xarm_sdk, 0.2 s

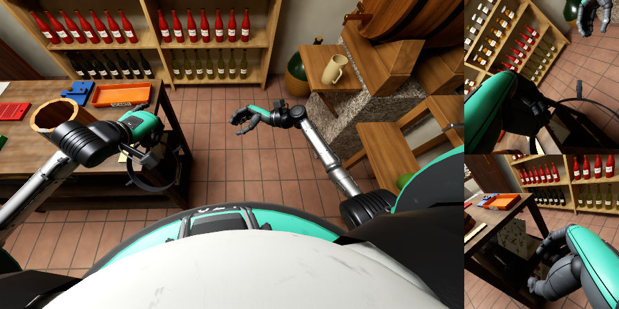R 469 -81 901, -20 81 -55, 97 22 -2, 40, tips 15 20 124, 21 74 125, 4 74 125, -13 75 122, -28 77 109. L 372 164 1016, 17 9 -98, -87 47 -11, 0, tips 17 -41 122, 20 -53 119, 4 -51 123, -11 -46 114, -40 -122 85. Base. Head -8 62. Camera 66 -9 1458, 46 -7 -89, -14 -99 0
right.set_servo_cartesian([469.1, -81.2, 900.9, -178.0, -56.5, 101.2])
right.set_gripper_position(350)
right.move_thumb(15.1, 19.6, 123.9)
right.move_index(21.3, 74.2, 125.2)
right.move_middle(4.0, 74.2, 124.9)
right.move_ring(-12.6, 74.9, 121.7)
right.move_little(-27.9, 77.3, 109.0)
left.set_servo_cartesian([372.0, 163.8, 1015.5, -173.6, 8.9, -117.4])
left.set_gripper_position(0)
left.move_thumb(16.6, -40.8, 122.2)
left.move_index(19.7, -52.7, 118.8)
left.move_middle(4.0, -51.1, 122.9)
left.move_ring(-11.0, -45.7, 114.4)
left.move_little(-39.6, -122.4, 85.4)
base.move(0.0, 0.0, 0.0)
head.move(-8.1, 62.0)

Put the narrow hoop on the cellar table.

right.set_servo_cartesian([483.8, -68.5, 937.6, -189.1, -58.7, 112.1])
right.set_gripper_position(353)
right.move_thumb(15.2, 19.3, 123.9)
right.move_index(21.3, 74.2, 125.0)
right.move_middle(4.0, 73.9, 124.9)
right.move_ring(-12.6, 74.7, 121.7)
right.move_little(-27.9, 77.2, 109.0)
left.set_servo_cartesian([388.2, 151.3, 1035.3, -168.7, 10.2, -125.4])
left.move_thumb(16.8, -61.9, 112.1)
left.move_index(19.8, -46.0, 116.0)
left.move_middle(4.7, -43.2, 118.6)
left.move_ring(-11.0, -45.6, 114.3)
